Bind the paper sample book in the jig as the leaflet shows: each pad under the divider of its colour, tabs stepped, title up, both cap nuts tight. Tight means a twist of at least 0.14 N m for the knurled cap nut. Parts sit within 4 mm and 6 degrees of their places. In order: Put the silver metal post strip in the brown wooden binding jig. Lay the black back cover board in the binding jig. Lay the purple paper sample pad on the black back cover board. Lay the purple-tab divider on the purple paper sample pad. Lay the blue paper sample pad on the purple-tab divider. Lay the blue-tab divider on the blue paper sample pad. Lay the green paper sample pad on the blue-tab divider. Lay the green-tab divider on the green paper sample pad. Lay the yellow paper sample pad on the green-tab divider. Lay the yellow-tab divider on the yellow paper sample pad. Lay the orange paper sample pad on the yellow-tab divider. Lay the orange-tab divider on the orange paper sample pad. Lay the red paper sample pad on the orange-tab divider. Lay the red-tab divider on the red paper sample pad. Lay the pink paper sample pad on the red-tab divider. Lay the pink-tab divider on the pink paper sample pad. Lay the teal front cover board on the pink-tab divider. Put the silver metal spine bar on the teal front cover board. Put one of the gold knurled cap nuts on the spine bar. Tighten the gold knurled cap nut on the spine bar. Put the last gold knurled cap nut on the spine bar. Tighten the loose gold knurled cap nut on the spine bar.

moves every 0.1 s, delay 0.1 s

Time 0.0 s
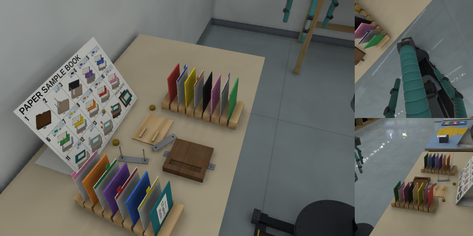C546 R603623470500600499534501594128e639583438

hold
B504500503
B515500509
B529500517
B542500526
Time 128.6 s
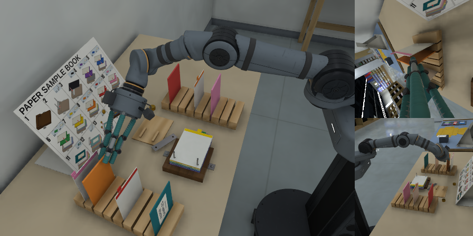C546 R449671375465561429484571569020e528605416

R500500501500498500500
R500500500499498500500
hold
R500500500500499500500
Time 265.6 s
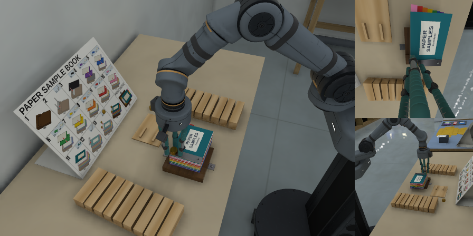C546 R497684395500600502588499548033e541572395

R500500500499446499500
R500500500499447499500
R499500500500447499500
R500500500500447499500
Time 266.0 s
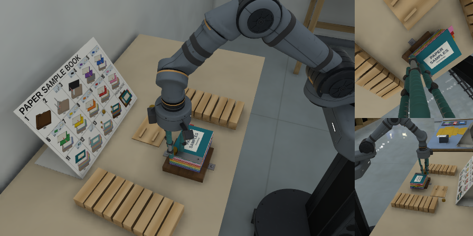C546 R497684395500600501526499597033e540571397

R500500500500447499500
R500500500500447499500
R500500500500446499500
R500500500500446499500
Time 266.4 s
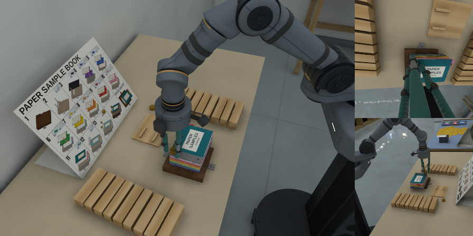C546 R497684395500600502449499586033e540570398

R500500500500447499500
R500500500500447499500e500500501
R500500500500447499500
R500500499500446499500
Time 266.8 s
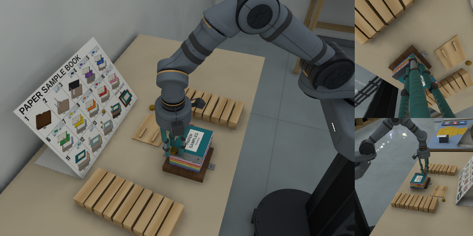C546 R497684395500600502403500523033e539570400

R500500500500446499500
R500501501500447499500
R500501500500447500500
R500500500500450500485
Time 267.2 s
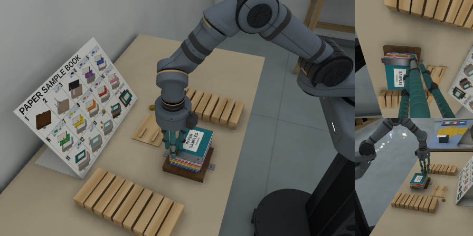C546 R497684395500600501416501445033e539571401

R500499500500467499500
R500500500500486499500
hold
R500500500
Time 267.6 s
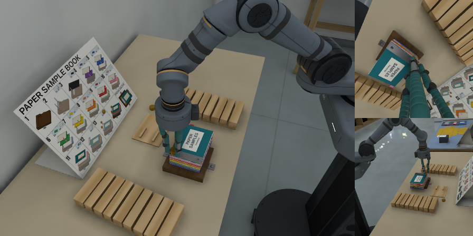C546 R497684395501600501453501412025e539571402

hold
R500500500500500500504
hold
R500500500500500500490
R500500500500501500500
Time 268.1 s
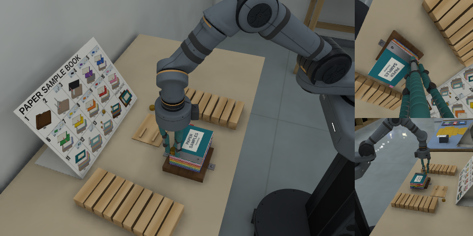C546 R497684395501600501454501411024e539571402

R500500500500506501500
R500500500500524501500
R500500500500543501500
R500500500500552501500
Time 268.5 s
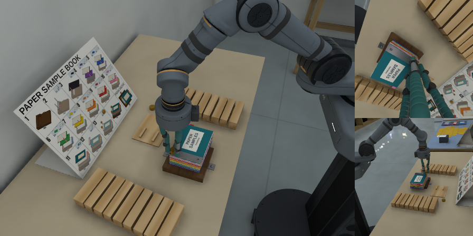C546 R497684395500600501440501420024e539571402

R500500501500553501500
R500500501500554501500
R500500501500554501500
R500500501500553501500
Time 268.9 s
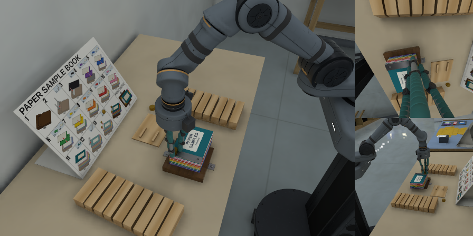C546 R497684395500600501401500487023e539571401

R500500501501553501500
R500500501501554500500
R500500501500554500500
R500500501500554501500
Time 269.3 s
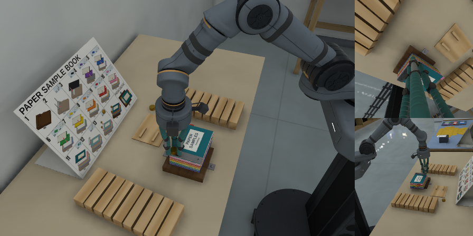C546 R497685395500600501422499562023e539570399

R500500501500554501500
R500500501501554501500
R500500501501554500500
R500500501500554501500e502502492
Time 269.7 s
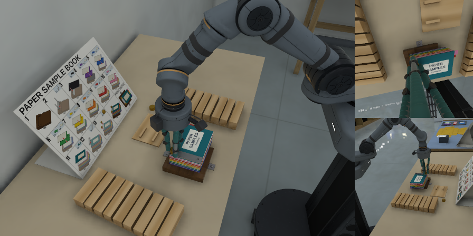C546 R497685395500600501491499600023e540571398

R500500501500553501500
R500500500501553501500
R500500500501554501500
R500500500501554501500
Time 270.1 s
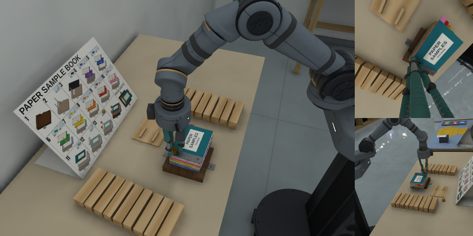C546 R497685395501600501565499576023e540572395

R500500501501553501500
R500500501501553501500
R501500501501554502500
R501500501501554501500
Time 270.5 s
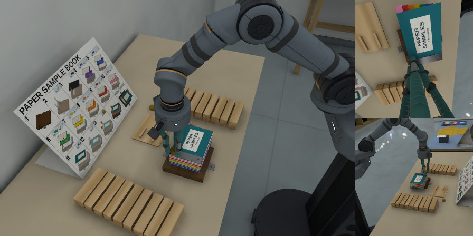C546 R497685395501600501600499505023e541573394

R500500500500554501500
R500500500500554501500
R500500500501554501500
R500500500501553501500
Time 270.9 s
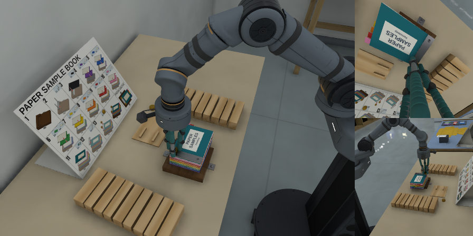C546 R497685395501600500572500431023e542574393

R500500500500550501510
R500500500500531501500
R500500500500507501500
R500500500500478500500
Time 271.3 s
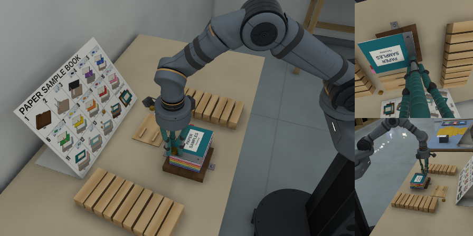C546 R497685395501600501514501401028e543575391

R500500500500457500500
R499500500500448500500
R500500500500446500500
R500500500501446499500
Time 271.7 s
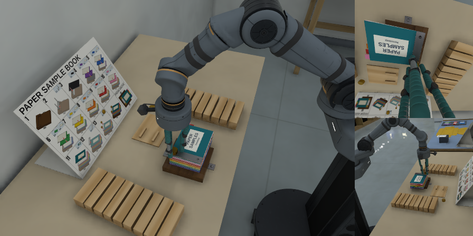C546 R497685395500600501561500421033e543574392

R500500500501447499500
R499500500500447499500
R500500500499446499500
R500500500499446499500
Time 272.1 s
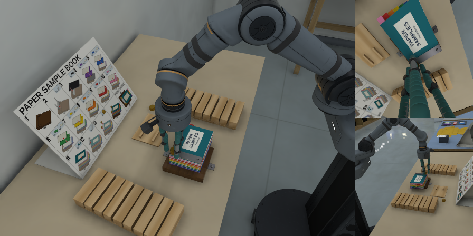C546 R497685395500600502599500489033e541573393

R500500500500447499500
R500500500500447499500
R500500500500447499500
R500500500500447499500
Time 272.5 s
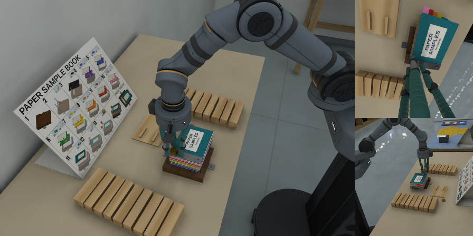C546 R497685395501600502576499565033e540572395

R500500500500447499500
R500500500499446499500
R500500500499446499500
R500500500500447499500
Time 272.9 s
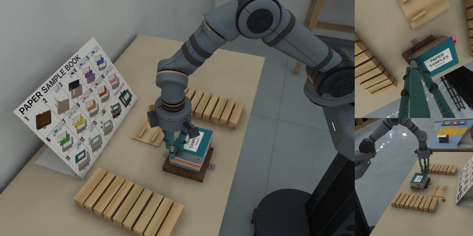C546 R497685395500600502506498600033e540571397

R500500500500447499500
R500500500500447499500
R500500500500447499500
R500500500500446499500
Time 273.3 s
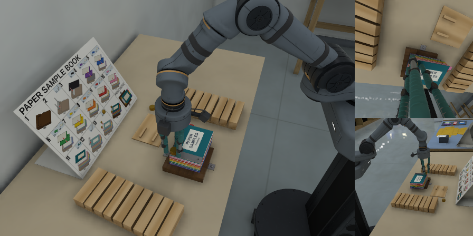C546 R497685395500600502433499574033e539570399

R500500500500446499500
R500500500500447499500
R500500500500447499500
R500500500500447499500
